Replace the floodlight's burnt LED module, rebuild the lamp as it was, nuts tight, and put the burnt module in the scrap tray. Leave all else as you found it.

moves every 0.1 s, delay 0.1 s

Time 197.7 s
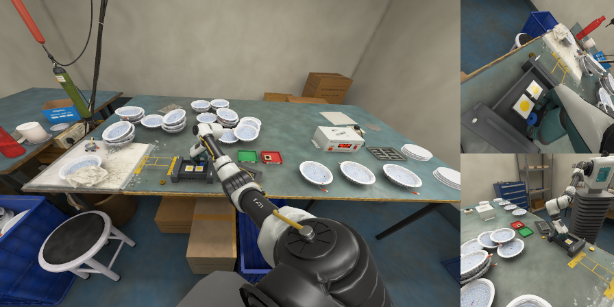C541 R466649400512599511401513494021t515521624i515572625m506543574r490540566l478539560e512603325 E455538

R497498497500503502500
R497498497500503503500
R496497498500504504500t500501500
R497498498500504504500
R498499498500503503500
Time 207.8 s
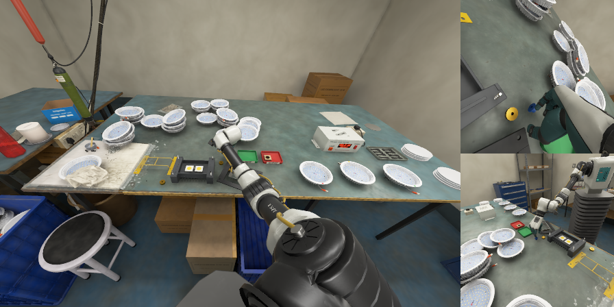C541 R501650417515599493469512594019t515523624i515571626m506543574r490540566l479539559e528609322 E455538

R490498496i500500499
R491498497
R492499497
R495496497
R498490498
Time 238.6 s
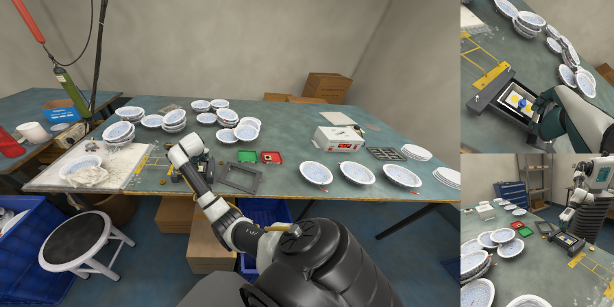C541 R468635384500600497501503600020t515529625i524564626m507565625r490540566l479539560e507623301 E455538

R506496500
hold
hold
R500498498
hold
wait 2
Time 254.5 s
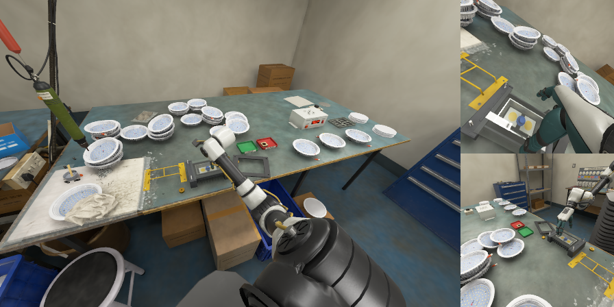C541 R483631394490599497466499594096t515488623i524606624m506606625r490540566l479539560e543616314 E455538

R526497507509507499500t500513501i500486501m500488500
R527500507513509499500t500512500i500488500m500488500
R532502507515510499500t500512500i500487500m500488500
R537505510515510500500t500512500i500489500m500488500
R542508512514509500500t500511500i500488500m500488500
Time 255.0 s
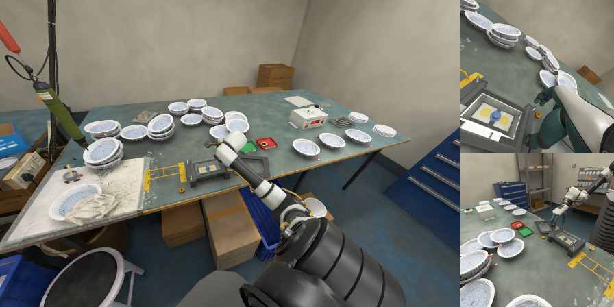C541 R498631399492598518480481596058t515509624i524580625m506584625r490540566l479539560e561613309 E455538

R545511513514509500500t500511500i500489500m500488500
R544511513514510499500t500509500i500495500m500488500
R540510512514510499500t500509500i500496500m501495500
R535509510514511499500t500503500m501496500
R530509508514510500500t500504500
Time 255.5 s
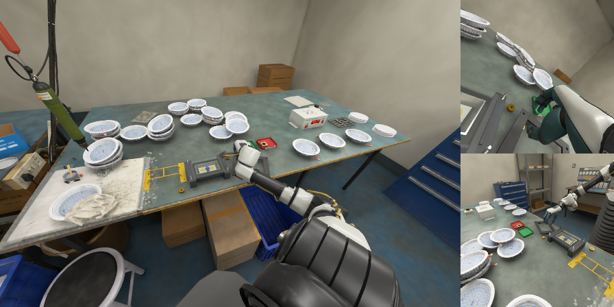C541 R519636407498591541495458591031t515523625i524569625m506569625r490540566l479539560e577605304 E455538

R526509507512509500500t500503499i499498499m500497499
R527509508509506500500t501510498i499494499m499495499r500500497l500501498
R527509509506504500500t500501500i499500500m499500500r500500499l500501500
R525509509i500501501m500502501
R519508506r500500501
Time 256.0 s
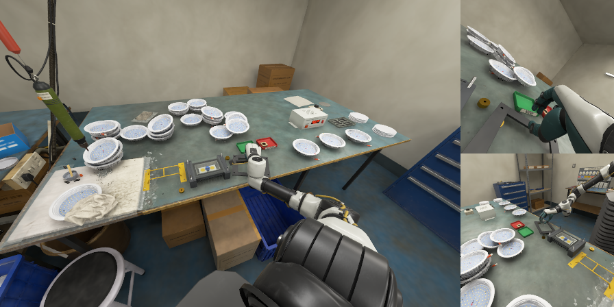C541 R533641412503583556505444583021t516529624i523565625m506565625r490540565l478539559e581604302 E455538

R510505503r500500501
R503503500
hold
hold
hold
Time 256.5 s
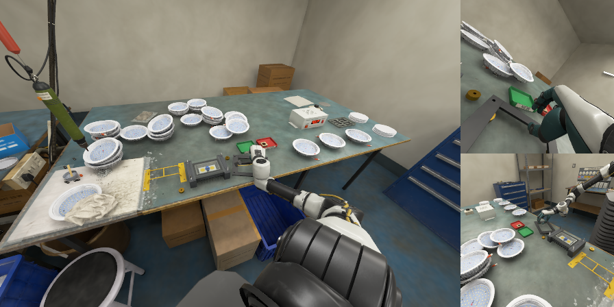C541 R537644413503583556505444583026t515526624i523567626m506568625r490540566l478540560e581603302 E455538

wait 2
R500503502504500499500
R500508504509500499500
R499514505513500499500
R498516505515499499500
R498515504514499499500
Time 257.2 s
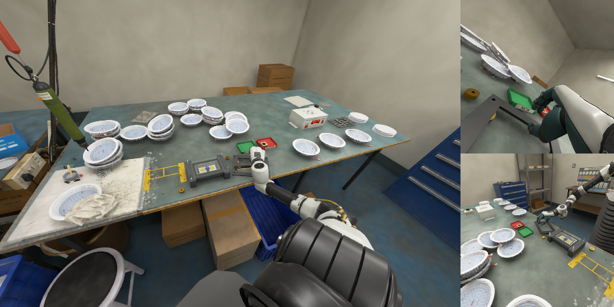C541 R537648415505575566505434575026t515526624i523567626m506568625r490540566l478540560e575611299 E455538

R499511503512499499500
R499507504512499499500
R499505504513499500500
R499503505512500500500
R499500504510500500500t500505500i500494500m500495500
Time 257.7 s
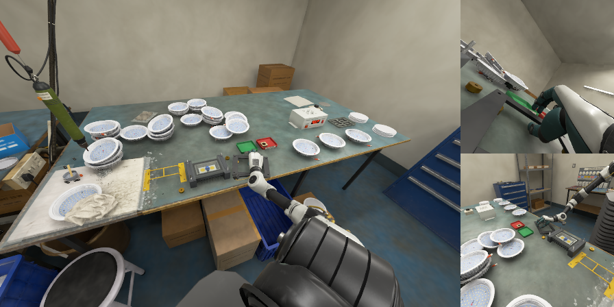C541 R537653419505557582503418557026t515526624i523567626m506568625r490540566l478540560e568616300 E455538

R499498503506499499500
R500497501504499499500t500505500i500493500m500494500
Rt500504500i500493500m500494500
Rt500499500i500493500m500494500
Rt500499500i500498499m500494500
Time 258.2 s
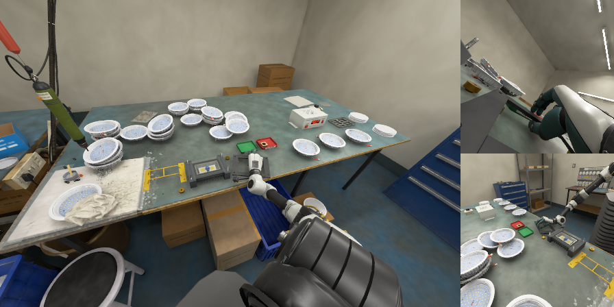C541 R537653420505551586502414551013t515530625i524558627m506559626r490540566l478540560e566616301 E455538

Ri500500499m500494500
Rm500497499
Rt501510498i499493499m500497498r500500499l501500499
Rt501519494i498489497m499494496r500500497l501500497
Rt502525492i498487496m499491495
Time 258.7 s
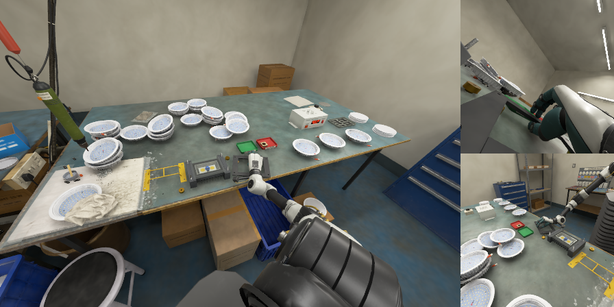C541 R537653420505551586502414551011t515530625i524556626m507556625r490540565l479540559e566616301 E455538

Rt502523492r500500497
Ri498489496r500500497l500500498
Rl500500498
Rr500500497l501500498
Rr500500497l501501498
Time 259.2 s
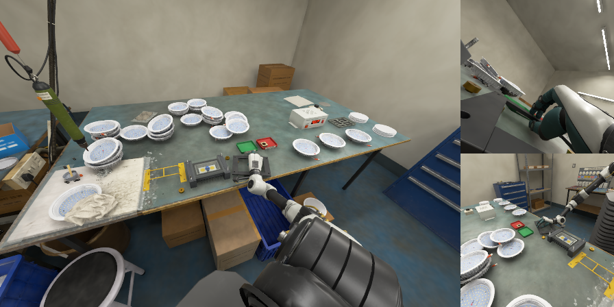C541 R537653420505551586502414551007t515532624i524554626m506554624r490540561l479540555e566616301 E455538

hold
Rr500501497l500500498
R499497498
Rl500500498
hold
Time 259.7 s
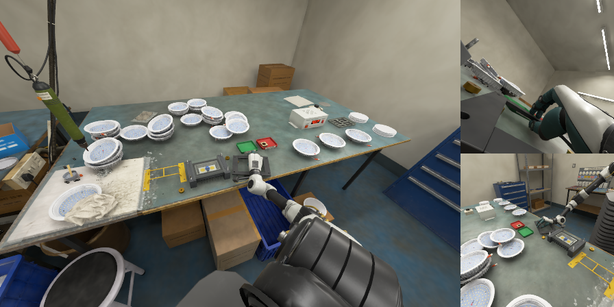C541 R537653420505551586502414551007t515532624i524554626m506554624r490541557l479540552e566616301 E455538

R500497499i497489495m499493497r499501499l500501499
hold
hold
R499486499m500494497r500502499l500501499
R498473499
R495458498
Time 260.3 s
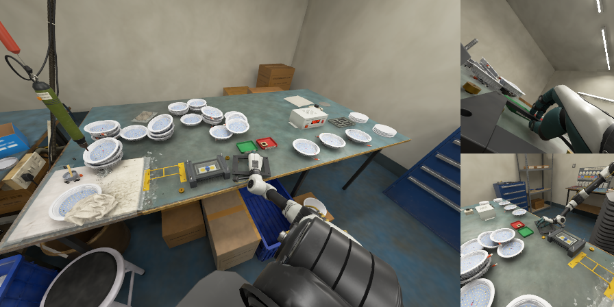C541 R537650420505551586502414551007t515532624i524553625m506554624r490543556l478542551e568615301 E455538

R490450496
R482447494
R473451492
R463461490499495500500
R454471489499490500500
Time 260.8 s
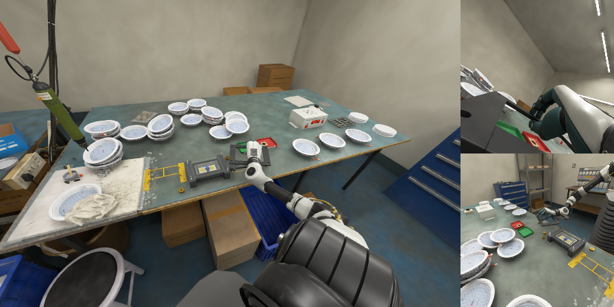C541 R528627418504552586502414552007t515532624i524553625m506554624r490543555l478542551e574610302 E455538

R450484487499488500500
R447492486499488500500
R446498486499489500500
R446502486499489500500t502522492m500495498
R447505486498488500500
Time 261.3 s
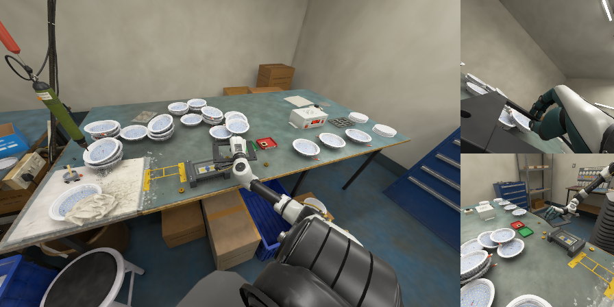C541 R499623411486553584490415552007t515532624i524553625m506554624r490543555l478542551e563619300 E455538

R448508486498487500500
R449511486498488500500
R453516487499491500500
R464519490499495500500
R476522493
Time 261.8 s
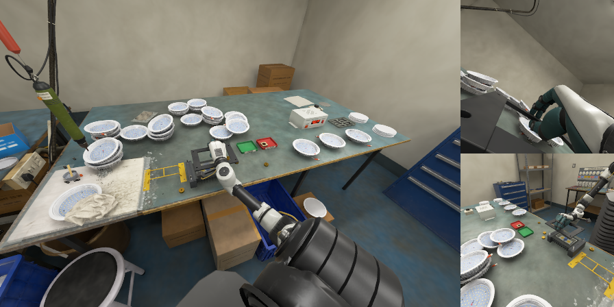C541 R475630405473555579482416551007t515532624i524554625m506554624r490543555l478542551e546627297 E455538

R488517496
R496510497
hold
R501500498
hold
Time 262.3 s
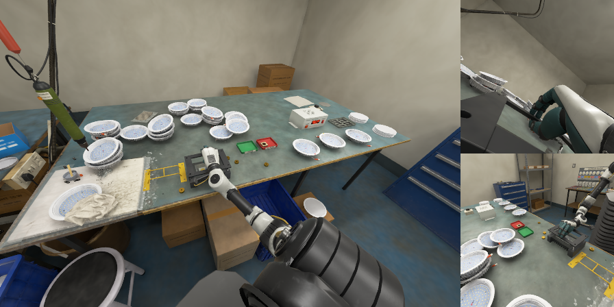C541 R472636404472555579481416552007t515532624i524554625m506554624r490543555l478542551e544628296 E455538

hold
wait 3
R500499500499500500500
R500500501497500500500i497488495m499496499
R499502502496500500500
R499502502496500500500
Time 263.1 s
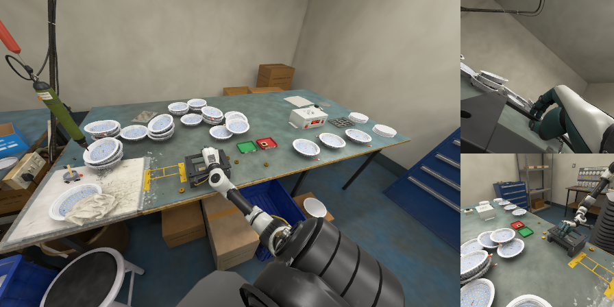C541 R472637405472558577481418555007t515532624i524554625m506554625r490543555l478542551e543628296 E455538

R499502501
R500501499
R500501498
R500501498
R500501499
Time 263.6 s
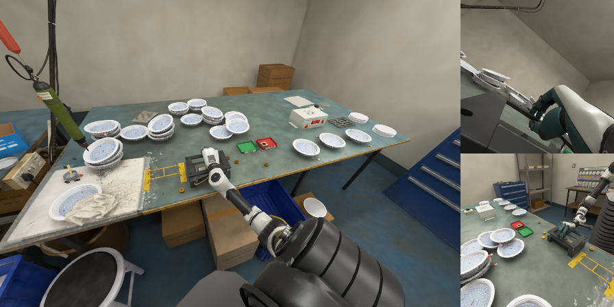C541 R471639406472559576482419556007t515532624i524554625m506554625r490543555l478542551e542628296 E455538

R500500499
R500500499501500500500
R500500498502500500500
R501500498503500501500
R501499498
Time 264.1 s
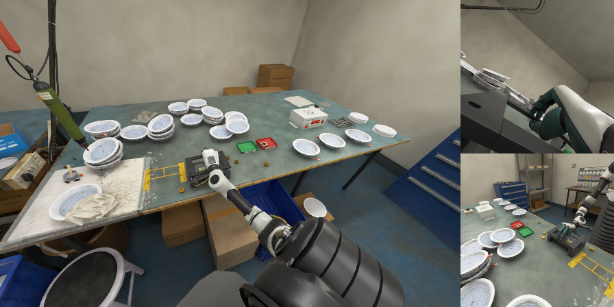C541 R472640406472556578483417553006t515533624i524553625m506554625r490543555l478542551e543627297 E455538

R500499499501500500500
R500498499
hold
hold
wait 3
R501498499
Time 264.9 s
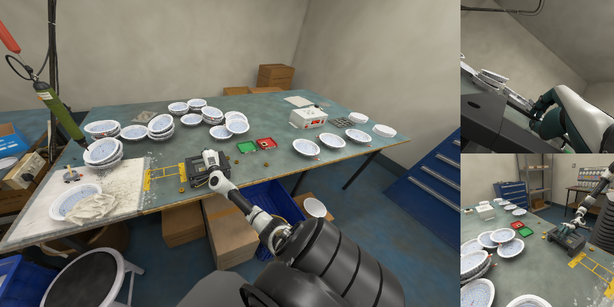C541 R472640406472555578482417553006t515533624i524553625m506554625r490543555l478542551e543627297 E455538

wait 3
R501496500496500498500t501514496i498492497m500497499
R500495501492500496500t500503499i500498499m500499499
R500494501490500495500t500499500i500502500m500502500
R500495502489500495500t499497500i500504500m500504500
R500496502490501496500t499496499i500509500m500510500r500499501l500500501
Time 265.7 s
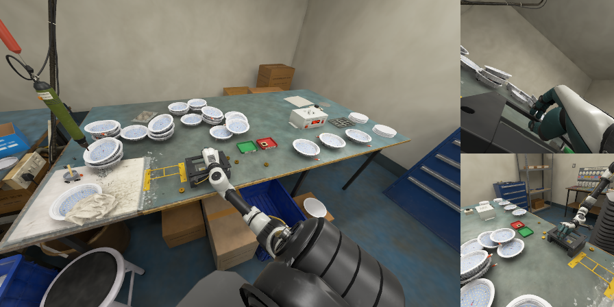C541 R472639406475566571478425563013t516527625i524555625m506556625r490543555l478542551e539629295 E455538

R499497501489501496500t499492499i500517500m500517500r500498504l500498504
R499498501487500495500t499492499i500518499m500513500l500499503
R498499501484499494500t499491500i500509500m500506501r500498506l500499504
R498501501483500493500i500501500r500500504
R498502500481500492500r500500503l501498504
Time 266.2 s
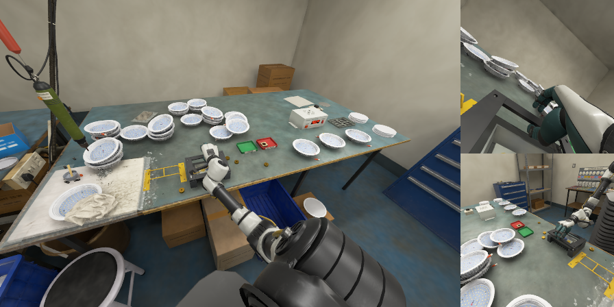C541 R472640407481583553473444578034t515522623i524572625m506571626r490540562l478540555e531628298 E455538

R499502500481500492500t499493501i500498501r500500502
R499502500481500493500t500492501i500499500r500500502l501499503
R500503500481500493500i500499500r500500502
R500502499481500493500r500500502
R501498498484500494500t500492501
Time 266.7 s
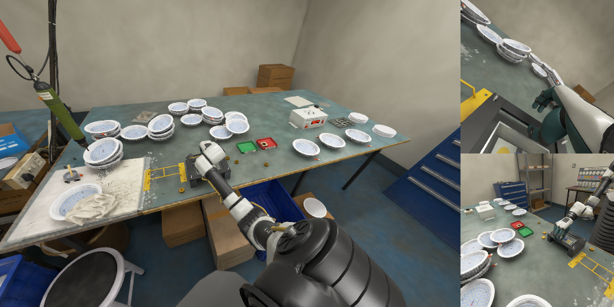C541 R471641407491596526468472591033t515522623i524570625m506570626r490541565l479539559e523622308 E455538

R502492496488500496500t500492502
R504486491491500496500
R505482486492500497500t500505500
R506483482493500497500t500509499
R507484481493500497500t500509499
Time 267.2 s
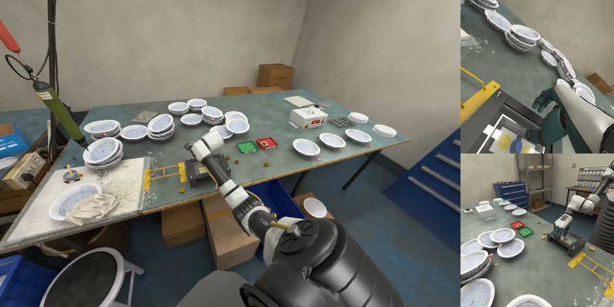C541 R473637402498600506466493594038t515517625i524570625m506570626r490541566l479539559e522619312 E455538

R506488484495500498500
R503492491497500499500
R501496496
hold
hold
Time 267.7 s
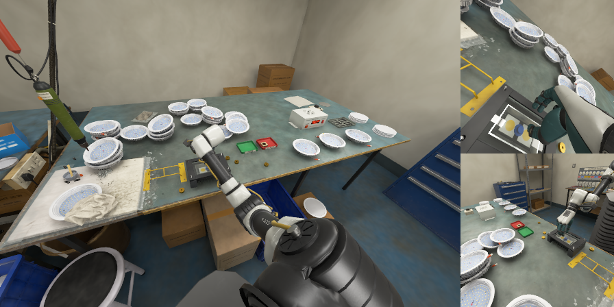C541 R475633397500600500466500594032t515523624i524570625m506570626r490541566l479539559e523618312 E455538

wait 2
Rt500499501i500502501m500499499
Rt500492502i499511502m500491494
Rt500479502i496523502m499478477
Rt500471499i495530498m500477462
Rt501473497i494524496m502485462
Ri495513496m501495476
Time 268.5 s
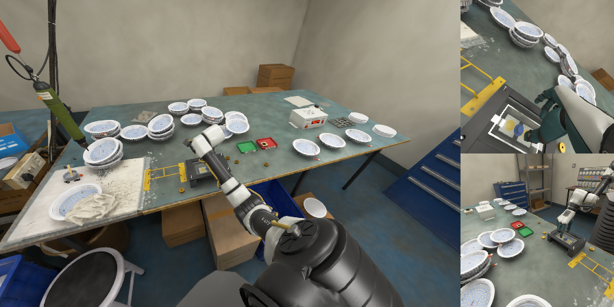C541 R475633397500600500466500594057t515500626i520597626m506546595r490541566l479539559e523618312 E455538

Rt500492498m500498490
Rm500499494
Rm500500495
hold
hold
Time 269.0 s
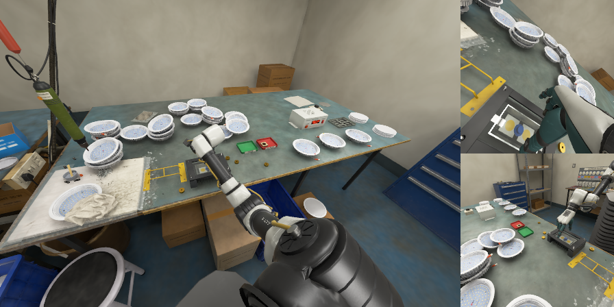C541 R475633397500600500466500594072t515488623i516605623m506544574r490541566l479539559e523618312 E455538

hold
hold
R488501496t500502501i499496502
R475504493t500512501i499488502
R461507490i500489502
R454508489500501500500t500506501
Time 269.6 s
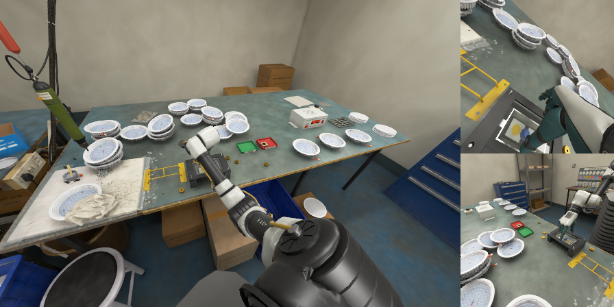C541 R467635395500600500466500594058t515496625i515595626m506544574r490541566l479539559e514619310 E455538

R449509488
R449508488t500499499
R449509488t500499500i500499500
R449509488t500507501i500492501m500500498r500500499l500500499
R449509488t500502500i500498500m501500500r500499500l500500501
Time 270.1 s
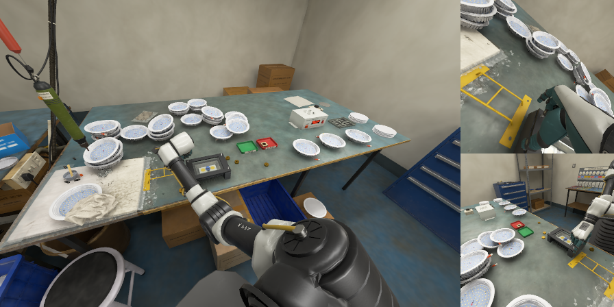C541 R441641390500600499467501594055t515498625i515592626m506544574r490541565l479539559e492614303 E455538

R450509488t500510501i500491501m500500498r500500499l500500499
R458507490t500499499i500505499m500500501r500500501l500500501
R468505492t500503500i500497500m499500500r500501500l501500500
R480502495t500496499i500507499m500500501r500500501
R490501496m500500501
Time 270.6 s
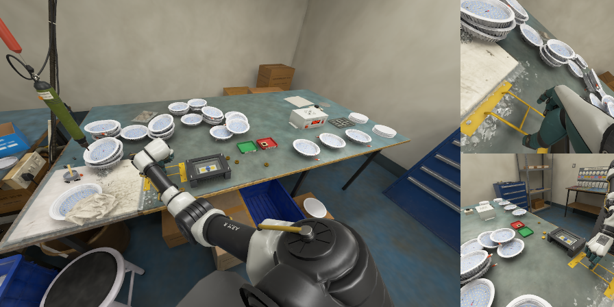C541 R422645386500600500467500594048t515503625i515589626m506544573r490541566l479539559e480606301 E455538

R496499498
hold
Rt500499500
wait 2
R500508498
R500518498501501500500
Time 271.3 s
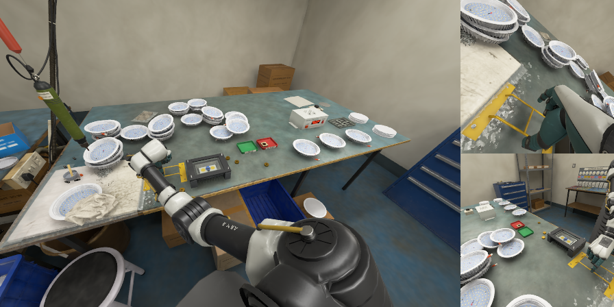C541 R421646386500600500467500594054t515500625i515594626m506544574r490540566l479539559e479606301 E455538

R500525498
R500521498
R500512499500500500500
hold
hold
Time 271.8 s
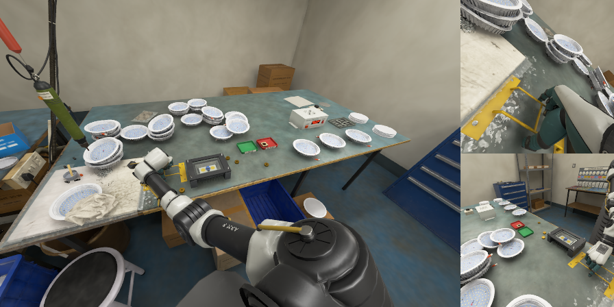C541 R421655386500600500468500595054t515500625i515594626m506544574r490540566l479539559e480607300 E455538

Rt500505500i500494500
Rt500511500i500488500
Rt500511500i500489500
Rt500510500i500489500
Rt500503500i500495500
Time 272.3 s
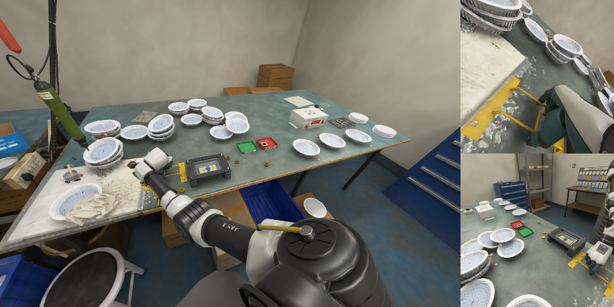C541 R421655386500600500468500595035t515511625i515580626m506544574r490540566l479539559e480607300 E455538

Rt500499500i499500500
Rt500502500i500497500m500500499r500500499l500500499
Rt500504500i500496500m500500497r500500497l500500498
Rt500506499i501494499l500500497
Rt500506499i500494499m500500497r500500497
Rt500506499m500500497r500500497l500500497
Rt500506500i500495500m500500497r500500497l500501498
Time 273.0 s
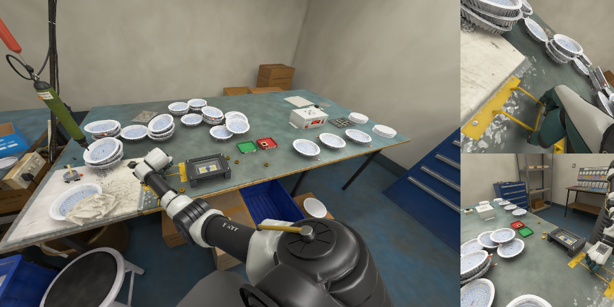C541 R421656386500600500468500595033t515513624i515578625m506544570r490540561l479539555e480607300 E455538

Rm500500497r500501498
Rm500500497r500501498l500501499
R500491498
R500481498
R500466499
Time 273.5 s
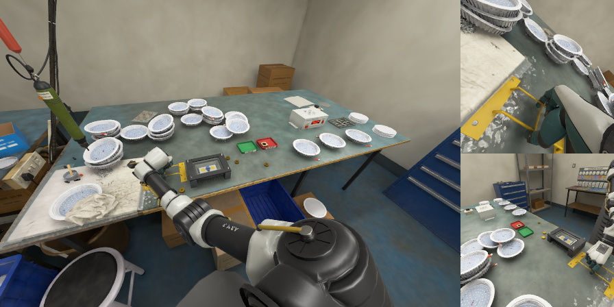C541 R421653385500600500468500595033t515513624i515578625m506544566r490541559l478540554e480607300 E455538

R500453499
R502445499
R506443499
R514450500
R522462501
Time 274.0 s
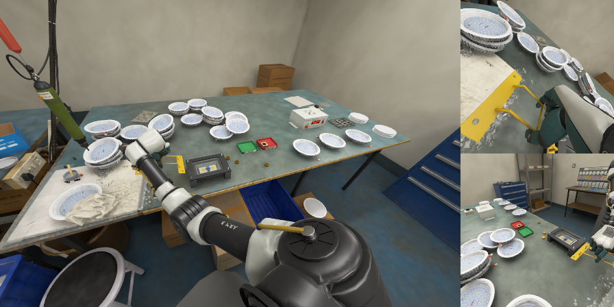C541 R423628386500600501468499595032t515513624i515578625m506544566r490541559l478540554e478604302 E455538

R532478503
R542491504
R549500505
R553504505
R555505505500499499500
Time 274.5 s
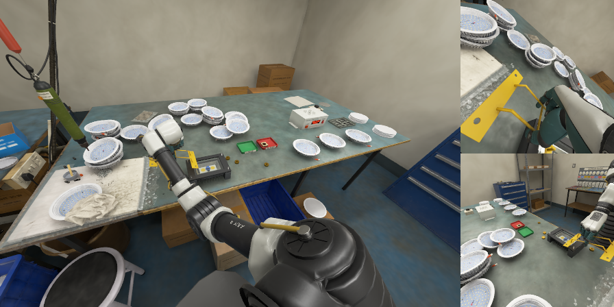C541 R447625388500600500468500595032t515514624i515578625m506544566r490541559l478540554e491612305 E455538

R555506504
R555505505
R553505505
R546506504
R537507502
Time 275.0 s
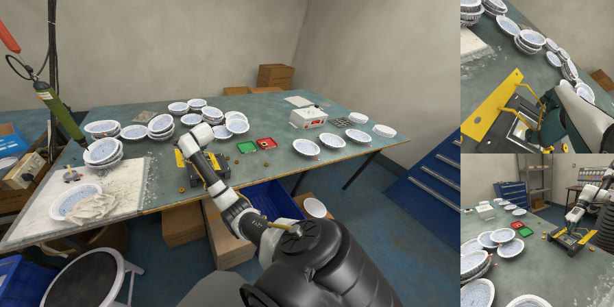C541 R472629391501600500467500594032t515514624i515578625m506544566r490541559l478540554e517620310 E455538

R523506501
R510506500
R503505500
hold
R501500500
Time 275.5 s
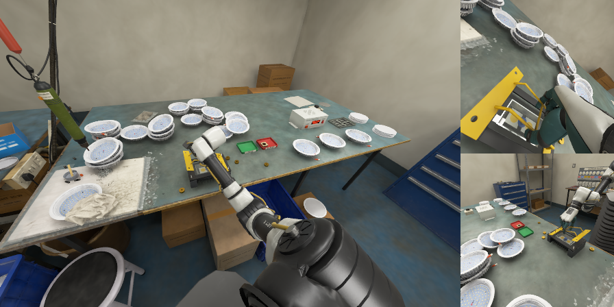C541 R477632392500600500467500594032t517513624i515577625m506544566r490541559l478540554e525620310 E455538

hold
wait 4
R499498499t497505500r499501500
R498496498
R497493498501500498500
R496490498502500495500
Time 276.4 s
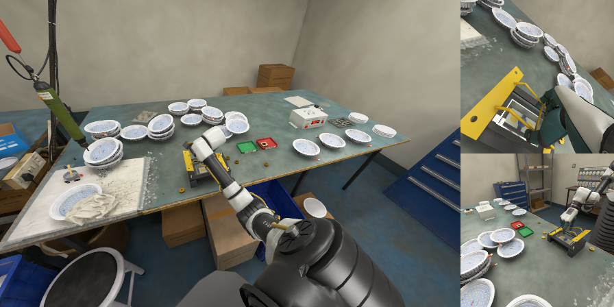C541 R476631391501600501467500594032t515513625i515577625m506544566r490542559l478540554e524620310 E455538

R496489497503500492500
R497489497503500490500
R499491498504500487500
R501493499505500486500
R502497499505499487500
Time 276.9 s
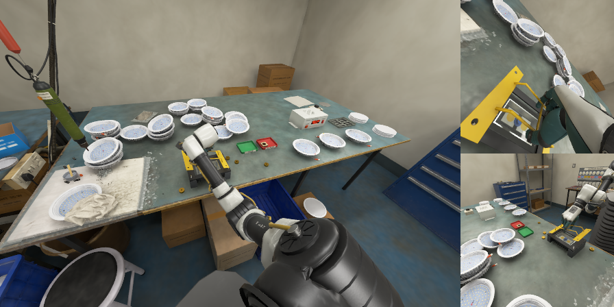C541 R476628391517598506467500594032t514513625i515577625m506544566r490542559l478540554e513620308 E455538

R502499500504499489500t501505500
R502499500503500492500
R501499499502500495500
hold
R500498498501500499500
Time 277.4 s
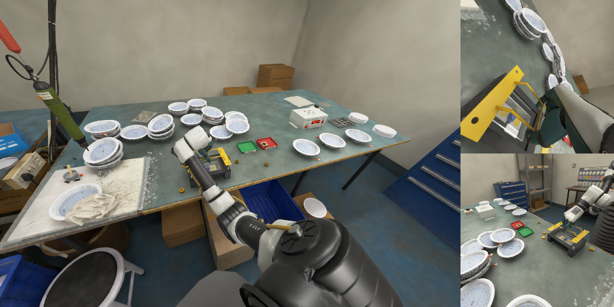C541 R477628392532594511466500594032t515513625i515577625m506544566r490542559l478540554e509620306 E455538

hold
hold
hold
R500504499501501500500
R499510499501502501500
